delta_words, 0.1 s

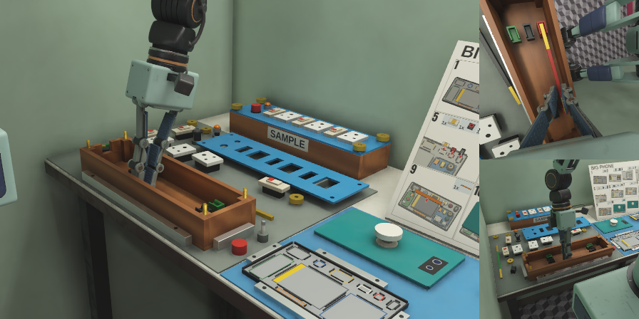R -150 357 781, -21 96 -20, -70 -29 -65, 12. Base. Camera 1200, 1 38 92, 100 -2 0

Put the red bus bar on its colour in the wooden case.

R up 4 open 1 B500500500
